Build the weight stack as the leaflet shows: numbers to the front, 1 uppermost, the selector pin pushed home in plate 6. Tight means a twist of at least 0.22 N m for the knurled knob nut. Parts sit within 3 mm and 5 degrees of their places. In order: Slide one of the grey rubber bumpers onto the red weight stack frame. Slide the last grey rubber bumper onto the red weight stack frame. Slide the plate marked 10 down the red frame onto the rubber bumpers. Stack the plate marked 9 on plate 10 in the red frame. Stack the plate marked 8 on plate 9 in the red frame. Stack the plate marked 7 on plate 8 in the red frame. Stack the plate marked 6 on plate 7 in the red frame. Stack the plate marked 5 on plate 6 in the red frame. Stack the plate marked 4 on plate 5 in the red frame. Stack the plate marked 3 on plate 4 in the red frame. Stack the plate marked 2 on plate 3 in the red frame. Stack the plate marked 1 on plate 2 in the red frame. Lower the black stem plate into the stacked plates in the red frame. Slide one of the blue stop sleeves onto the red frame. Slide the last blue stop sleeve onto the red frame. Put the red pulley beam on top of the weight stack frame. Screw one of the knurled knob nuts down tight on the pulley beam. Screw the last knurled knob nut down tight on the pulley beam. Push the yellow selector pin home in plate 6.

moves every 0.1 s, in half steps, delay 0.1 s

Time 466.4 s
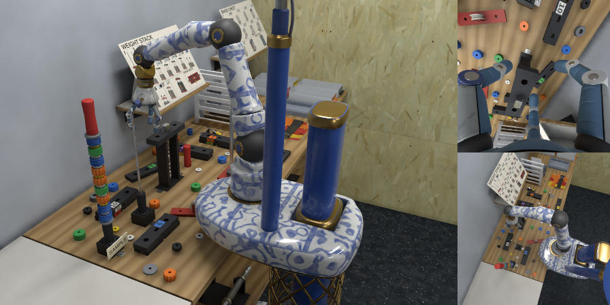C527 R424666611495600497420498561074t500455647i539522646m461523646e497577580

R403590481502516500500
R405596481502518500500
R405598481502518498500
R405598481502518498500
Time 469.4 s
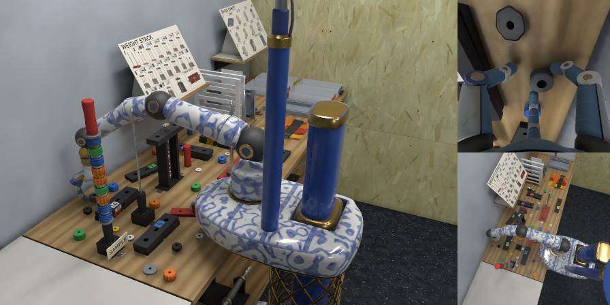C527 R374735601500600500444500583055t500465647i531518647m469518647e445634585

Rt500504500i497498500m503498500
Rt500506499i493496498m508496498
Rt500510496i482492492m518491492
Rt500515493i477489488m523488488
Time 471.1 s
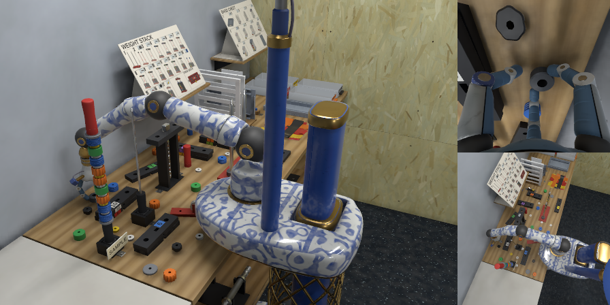C527 R374735601500600500444500583045t500471647i527517647m474516647e445634585

Rm504497498
Ri496498499
Ri496498499
hold
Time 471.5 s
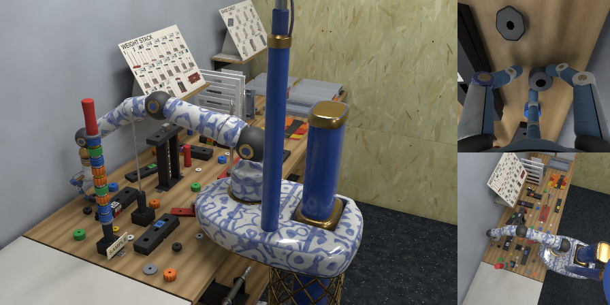C527 R374735601500600500444500583043t500471647i526515647m474514647e445634585

Ri495499499
Rm504499499
R500494500
R500484500i495500499m505500499
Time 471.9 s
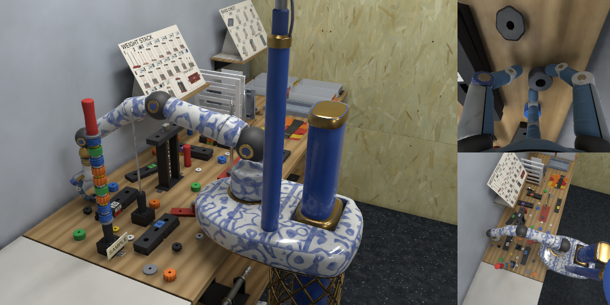C527 R374735601500600500444500583042t500471647i526514647m474514646e445634585

R504468500500498500500
R510452503e517462510
R521434508500494500500
R535418514500490500500i494500499m505499499
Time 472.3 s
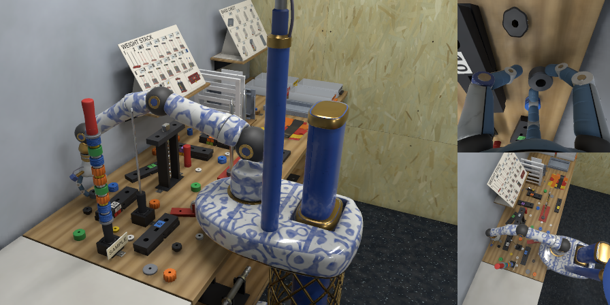C527 R375729601500600500444500583043t500471647i526514647m474515647e447629586

R550408520500484500500
R565402527500482500500
R573398530500480498500m506499499
R575396531498478498500
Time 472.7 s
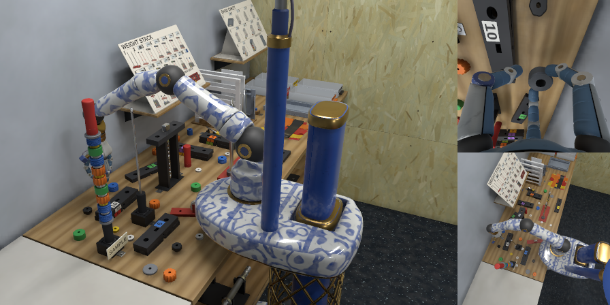C527 R385711605499600501435499576043t500471647i525514647m474515647e457611589

R575396531498476498500i494500498
R575396531500478498500
R577398531500478496500
R577400531498478498500m507499498
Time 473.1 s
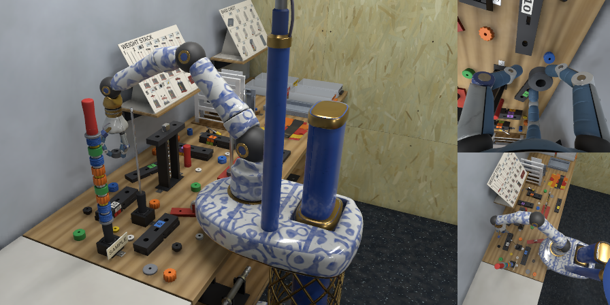C527 R401689611499600501424499565042t500471647i525515647m474515647e473594590

R580406537498482498500e577452493
R588418542500486498500
R595434549500490498500
R602448556498494498500
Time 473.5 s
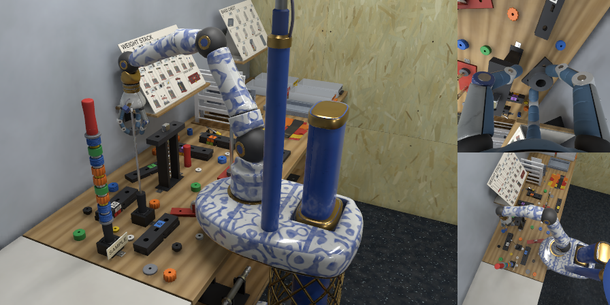C527 R418669619499600501416499554042t500471647i525515647m474515647e490582587

R606456560
R608460562498498498500
R610462563m507498498
R610462563i494499498
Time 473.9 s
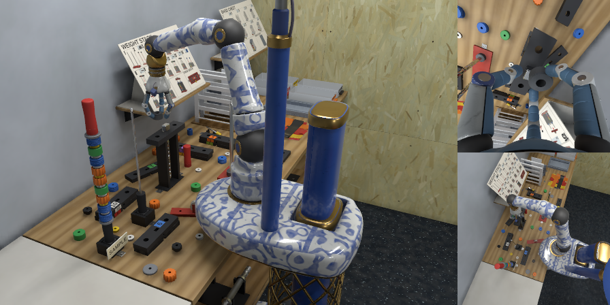C527 R440659631499600500414499551042t500471647i525515647m474515647e503576582

R610462563500500498500
R608462560
R608464560m508499498
R608464562500498498500
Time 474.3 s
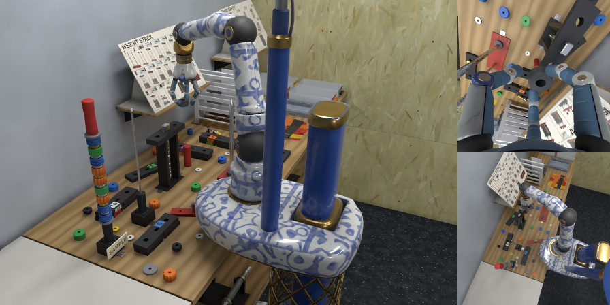C527 R463651644499600500414499551042t500471647i525514646m474514647e511574579

R608468564i494499499
R607474566500496498500
R609480569500496498500m508498497e530512534
R609484569500494498500
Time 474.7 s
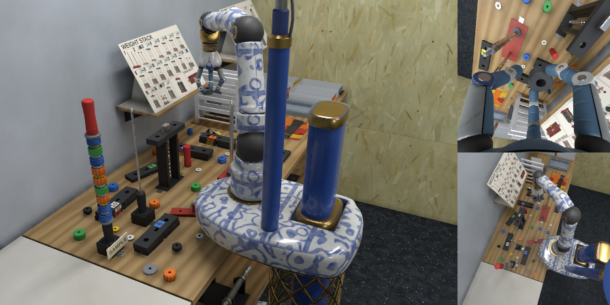C527 R483645656499600499413499550042t500471647i526514647m475515647e516574582

R605488568502494498500i493499498
R599490565502494498500i492499498
R586496556m506499498
R568506544500498498500
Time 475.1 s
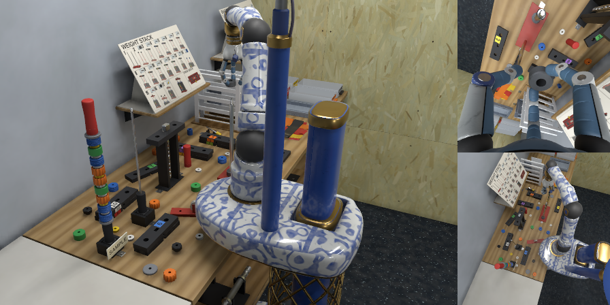C527 R508642672500600500411500545042t500471647i526514647m476514646e523578591

R541512527500498498500
R517512512i492500498
R506510505i491500498
hold
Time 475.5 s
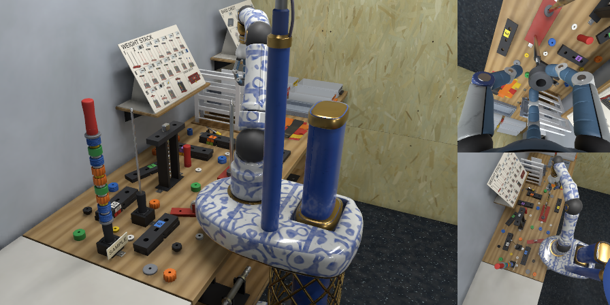C527 R519644678500600499410500544042t500471647i526514647m475514646e526582597

Rm506499499
hold
Ri492499497
hold
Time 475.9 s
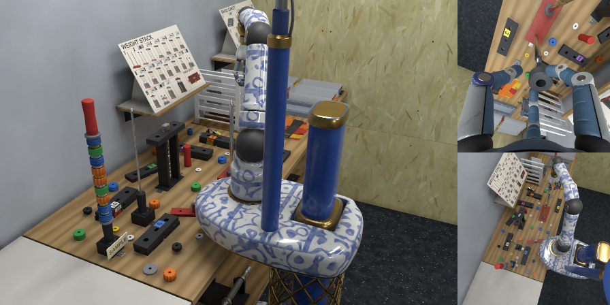C527 R519645678500600500410500544042t500471647i525515647m474515647e526582597

Rm508498498
R500500498
R501500494i493499498
R503500488
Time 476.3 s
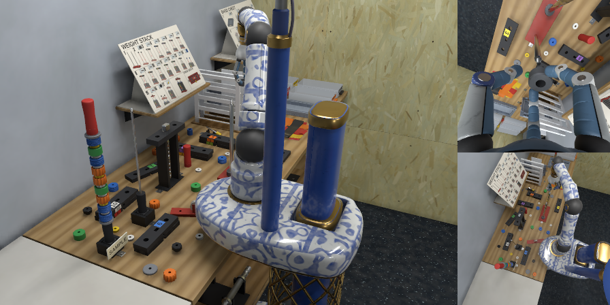C527 R519645678500600500410500544042t500471647i524514646m474515647e526582597

R504502482
R504504480m509498497
R504512484i494499499
R503520488
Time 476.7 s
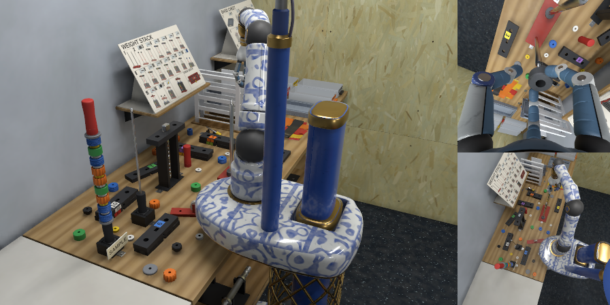C527 R519645675500600500410500544042t500471647i524514646m474515647e526580593

R501526494
R500528498m508498498
R500524500
R500520500
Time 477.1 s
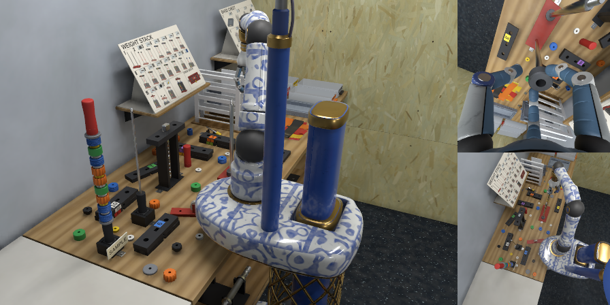C527 R520650673500600500410500544042t500471647i525514647m475514646e526579592

R500514500i492500498
R500508500
R500504500
hold
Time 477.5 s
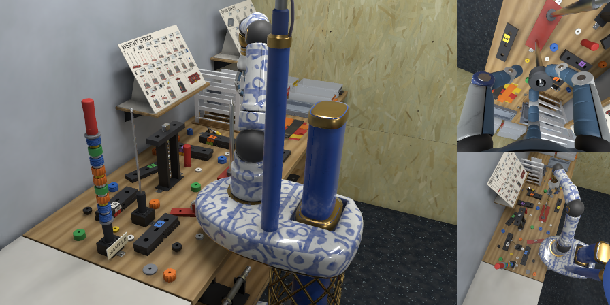C527 R520654673500600500410500544042t500471647i526514647m475514646e526579593

hold
hold
R500506500503500506500t500507499i497500499m503500499
R502514500507500513500t500513500i499500500m501500500
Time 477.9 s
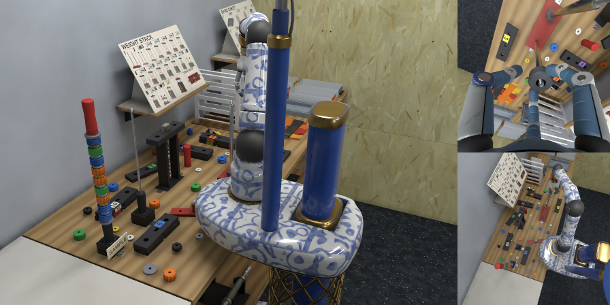C527 R520654673500600500410500544042t500472647i526515647m475514647e526579593

R504524498511498523500t500506499i497499499m502499499
R504536496516498534500t500500498i493496498m507497498
R506544497520500540500t500500497i488494496m511494496
R506552497520500540500t500503497i487494495m513494495
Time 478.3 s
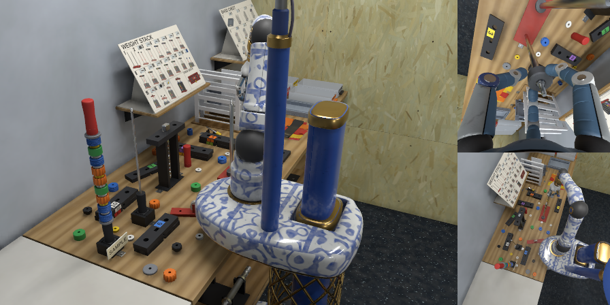C527 R520660673481598510412478543037t500479645i526513647m474514646e530578589

R506566499516500534500e549508497
R506580499513500528500m513495496e549518514
R504596500508500517500e543526529
R504608500
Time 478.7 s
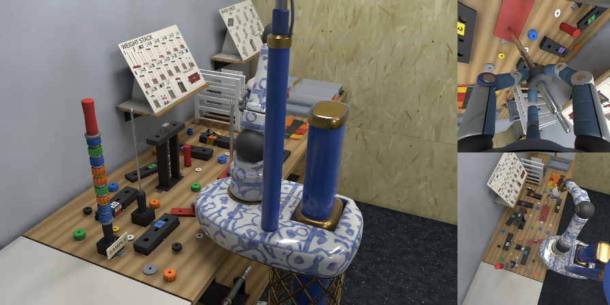C527 R520674673459589520420454539033t500482643i525512646m475512646e538579588

R504616500500500502500
R504616500
R504618500
R504618500m511496496
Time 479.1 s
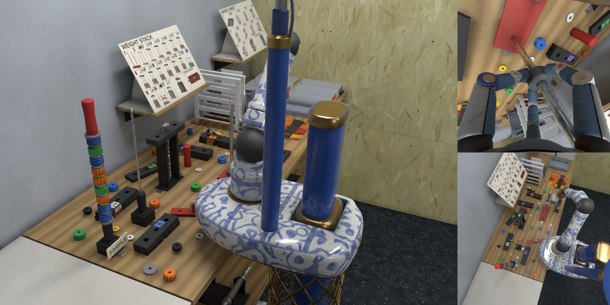C527 R520698673457588520421453539033t500482643i526512646m476512646e546587598

R504616500
R504608500
R504594500
R504578500
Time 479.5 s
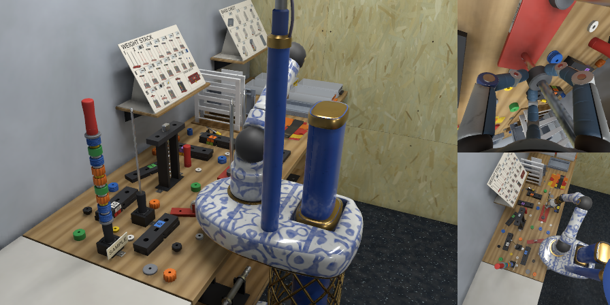C527 R520721673457588520421453539033t500482643i526512646m476512646e553600608

R504558500
R504540500t500500501
R504526500
R504518502
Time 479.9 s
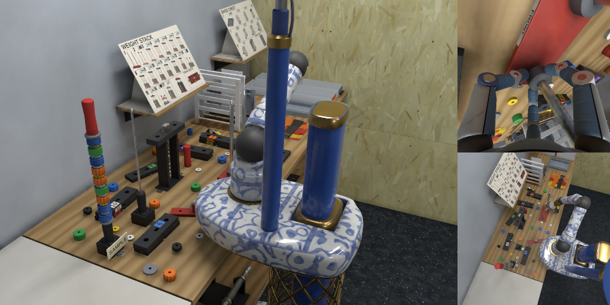C527 R520731673457588520421453539033t500482644i526512646m476512646e557608614

hold
R502506500
hold
hold
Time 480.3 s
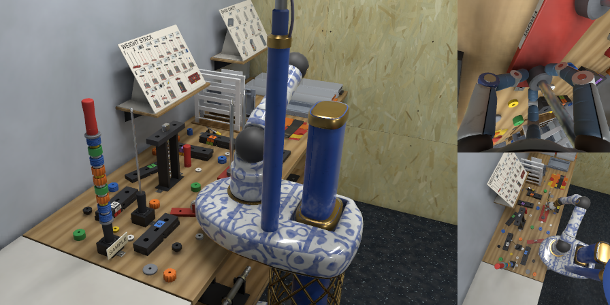C527 R520732673458588520421453539033t500482644i527513646m476512646e557610614

hold
Rt500495501i492498498m505499498
Rt500485502i501503500m496504500
Rt500480503i507507501m490507501
R502502502t500480502i508507500m490507501
Rt500479503i507506500
